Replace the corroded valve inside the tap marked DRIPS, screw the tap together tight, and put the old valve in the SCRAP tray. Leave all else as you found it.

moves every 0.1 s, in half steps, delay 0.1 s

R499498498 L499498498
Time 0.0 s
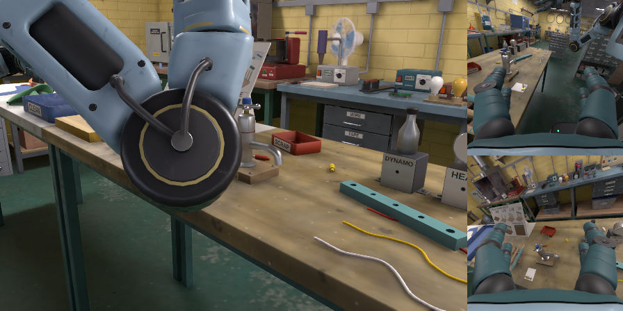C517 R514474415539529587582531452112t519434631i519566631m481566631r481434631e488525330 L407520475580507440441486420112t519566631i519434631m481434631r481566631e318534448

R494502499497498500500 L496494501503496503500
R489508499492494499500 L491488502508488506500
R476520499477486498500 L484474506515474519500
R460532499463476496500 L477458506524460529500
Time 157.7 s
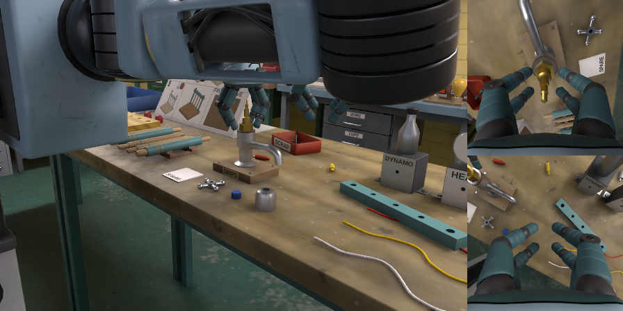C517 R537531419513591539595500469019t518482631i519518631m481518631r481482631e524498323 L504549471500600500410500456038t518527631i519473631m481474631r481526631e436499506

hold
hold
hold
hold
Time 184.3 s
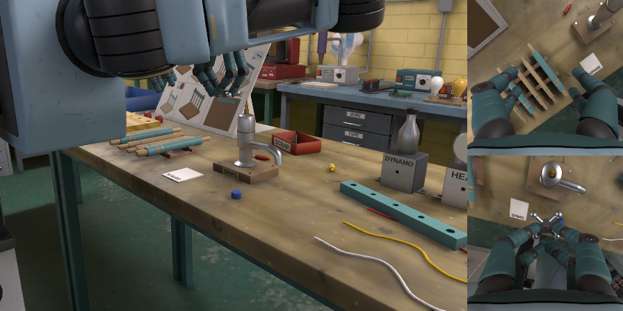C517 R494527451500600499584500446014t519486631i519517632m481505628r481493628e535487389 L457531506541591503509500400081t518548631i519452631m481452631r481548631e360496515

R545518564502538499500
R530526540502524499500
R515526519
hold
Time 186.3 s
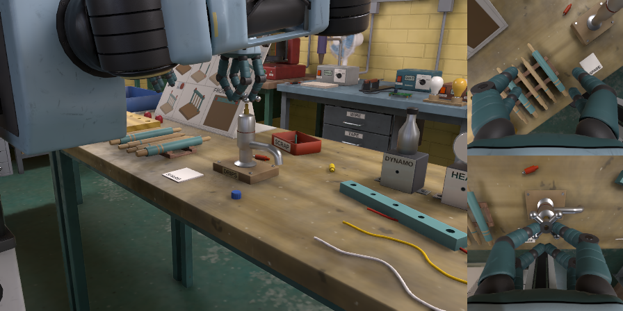C517 R503533464500600500567500426014t519486631i519517632m481505628r481493628e533489395 L457531506541591503508500400081t518548631i519452631m481452631r481548631e360496515

R500508497
R500508497
R499510496
R499510496
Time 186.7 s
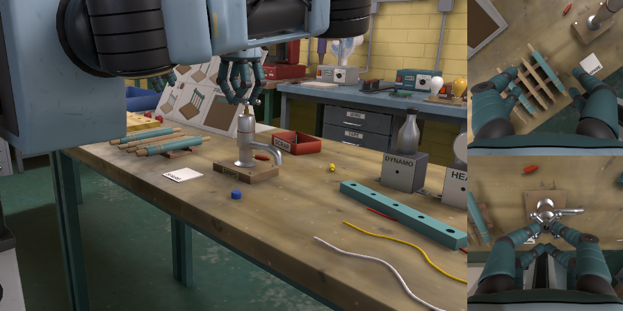C517 R503535464500600500567500426014t519486631i519517632m481505628r481493628e534490395 L457531506541591503508500400081t518548631i519452631m481452631r481548631e360496515

R500510497
R500510497
R499508498
hold
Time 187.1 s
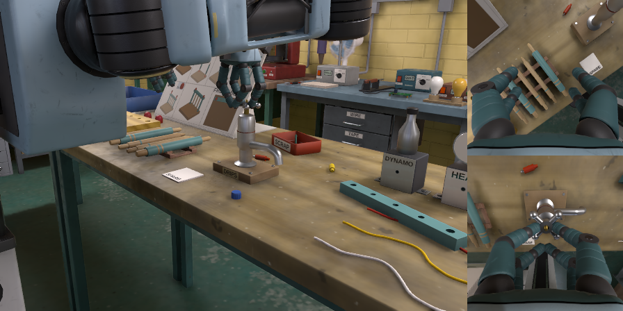C517 R503537464500600500567500426014t519486631i519517632m481505628r481493628e534490395 L457531506541591503509500400081t518548631i519452631m481452631r481548631e360496515

hold
hold
Rt500507498i500487495m500495498r500505498
Rt500502499i500495498m500498499r500502499
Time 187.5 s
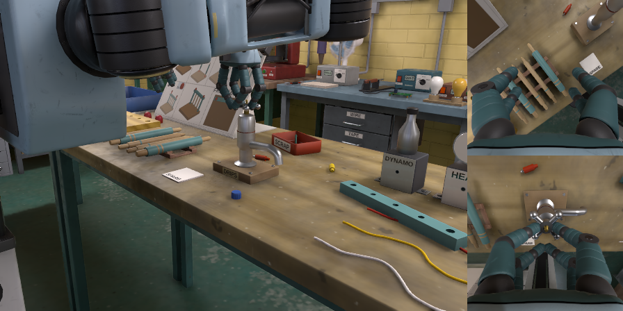C517 R503537464500600500567500426014t519486631i519517632m481505628r481493628e534491395 L457531506541591503509500400081t518548631i519452631m481452631r481548631e360496515

R500500497t500499500i500501500m500501500r500499500
Rt500497500i500503500m500503500r500497500
Rt500495500i500505500m500505500r500495500
Rt500493499i500506499m500511501r500491501
Rt500496500i500503500m500511502r500490502
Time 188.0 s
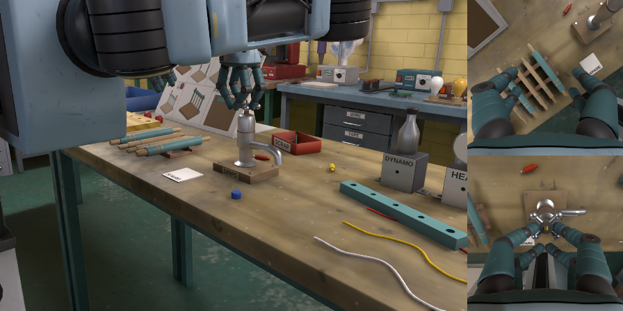C517 R503537464500600500567500426020t519483631i519520632m481508629r481491629e534491395 L457531506541591503508500400081t518548631i519452631m481452631r481548631e360496515

Ri500499500m500509502r500492502
Ri500498500
Rm500503501r500497501
hold
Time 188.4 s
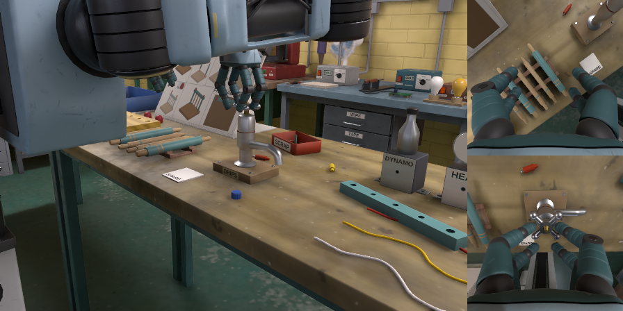C517 R503537464500600500567500426026t519479631i519521631m481519631r481481631e534491395 L457531506541591503508500400081t518548631i519452631m481452631r481548631e360496515

Rm500502500
hold
Rm500501500
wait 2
R499488496
R499476493500498500500e497482497
R498456478500488500500
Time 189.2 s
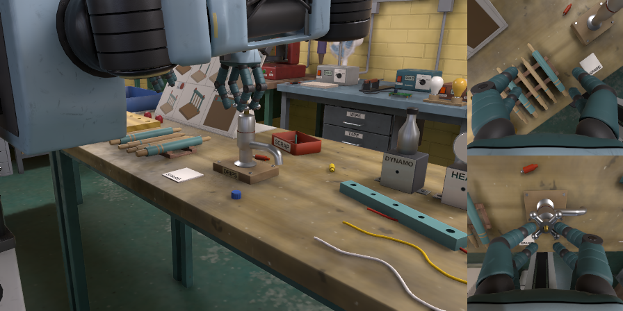C517 R503537464500600500567500426026t519479631i519521631m481521631r481480631e534491395 L457531506541591503509500400081t518548631i519452631m481452631r481548631e360496515

R497448456500472500500
R495464416500446500500
R495494377500422500500
R497526352500404500500
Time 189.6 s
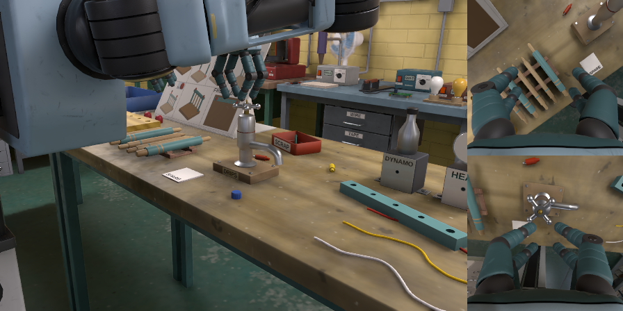C517 R502530457500600500579500439026t519479631i519521631m481521631r481480631e535487391 L457531506541591503508500400081t518548631i519452631m481452631r481548631e360497515

R497546345498400501500
R496568360497410500500
R495586387497426500500
R495600421497446500500
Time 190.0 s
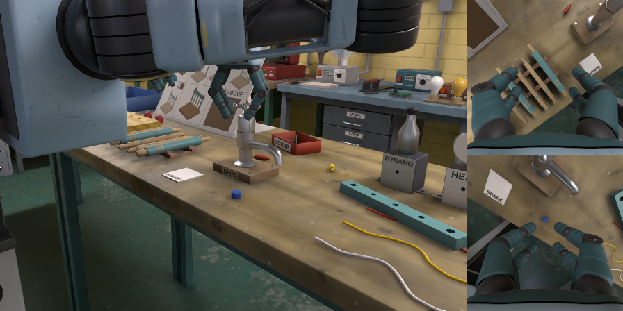C517 R502538435501600501599500485026t519479631i519521631m481521631r481480631e540493371 L457531505541591503508500400081t518548631i519452631m481452631r481548631e360497515

R496606451497466500500
R498606473498482501500
R499602486498492501500
R498594491e498534494
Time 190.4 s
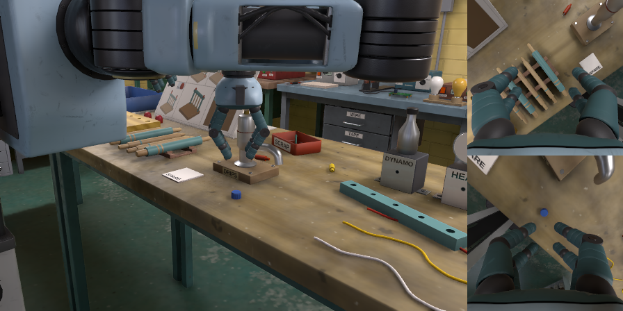C517 R502554427500600500600500505026t519479631i519521631m481521631r481480631e540501361 L457531506541591503508500400081t518548631i519452631m481452631r481548631e360497515

R498582494e497530500
R497562497e498520501
R499544498
R499524498
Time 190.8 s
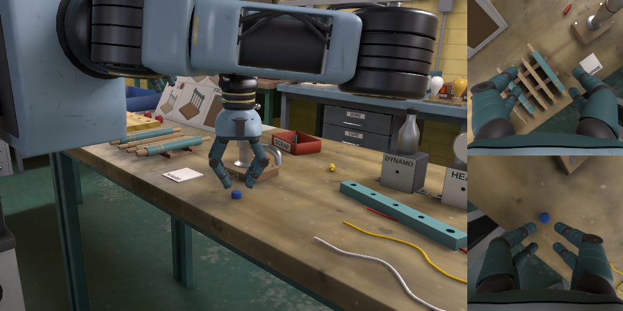C517 R501567426500600499600500505026t519479631i519521631m481521631r481480631e540506361 L457531505541591503508500400081t518548631i519452631m481452631r481548631e360497515

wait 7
R499500498
hold
hold
R500506500
R498514501
